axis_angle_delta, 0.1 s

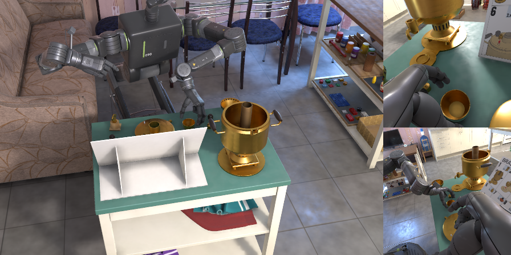R 419 -346 1046, -47 54 -70, 74 67 3, 58, tips 15 -3 124, 15 96 125, 6 43 74, -10 40 66, -22 39 60. L 573 -30 769, 21 -37 -91, -86 -50 0, 78, tips 15 0 125, 24 -92 125, 6 -93 126, -10 -40 66, -21 -39 59. Base. Camera 1944 -731 1975, -69 36 -63, 46 89 0

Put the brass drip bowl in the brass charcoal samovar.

right position: 0.0 0.0 0.0; gripper: 5.8; thumb: 0.0 0.0 0.0; index: 0.0 0.0 0.0; middle: 0.0 0.0 0.0; ring: 0.0 0.0 0.0; little: 0.0 0.0 0.0
left position: 0.3 -0.6 -1.4; rotation: -0.62 -0.72 -0.32 0.2; gripper: 7.0; thumb: 0.0 -0.3 0.0; index: 0.0 0.5 0.1; middle: 0.0 0.5 0.0; ring: 0.0 -0.1 0.0; little: 0.0 0.0 0.0
base: 0.0 0.0 0.0
